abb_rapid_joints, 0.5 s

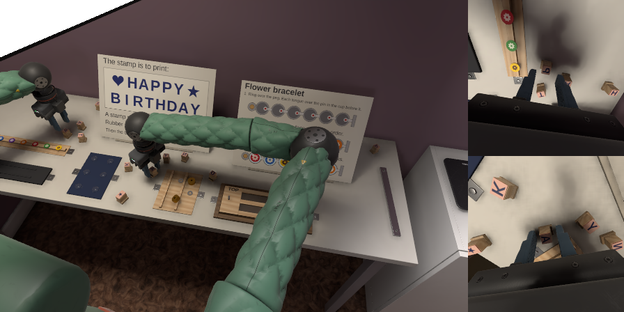R joints 94 18 -100 108 90 -80 23, 642 126 827, 0 0 -100, 92 -39 0, 36. L joints 92 72 -94 105 -90 88 -63, 723 504 869, 0 0 -100, 99 -12 0, 36. Torso joints 550. Camera 58 -281 1724, 62 13 -78, 24 -97 3
T_ROB_R: MoveAbsJ [93.5,17.6,-100.2,108.0,90.0,-79.9,23.0], vmax, fine, tool0;
T_ROB_R: g_MoveTo 35.8;
T_ROB_L: MoveAbsJ [92.3,71.6,-94.2,105.1,-90.4,87.5,-63.5], vmax, fine, tool0;
T_ROB_L: g_MoveTo 36.0;
Set_torso [550.0];

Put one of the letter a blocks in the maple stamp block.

T_ROB_R: MoveAbsJ [93.6,17.5,-100.5,107.9,90.1,-79.7,22.9], vmax, fine, tool0;
T_ROB_R: g_MoveTo 0.0;
T_ROB_L: MoveAbsJ [92.2,71.6,-94.2,105.1,-90.4,87.4,-63.5], vmax, fine, tool0;
